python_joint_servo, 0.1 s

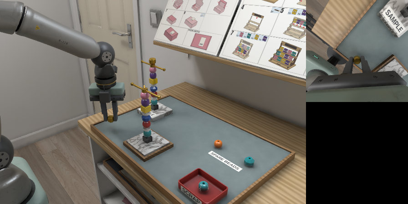R joints -15 1 -22 122 0 58 -55, 404 -45 73, 0 0 -100, 74 -67 0, 24. Torso joints 376. Camera 30 -779 525, 54 71 -44, 78 -62 -4
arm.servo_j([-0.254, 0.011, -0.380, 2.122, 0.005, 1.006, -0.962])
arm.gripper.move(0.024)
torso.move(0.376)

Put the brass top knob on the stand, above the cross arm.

arm.servo_j([-0.234, -0.035, -0.391, 2.026, -0.015, 1.146, -0.984])
arm.gripper.move(0.000)
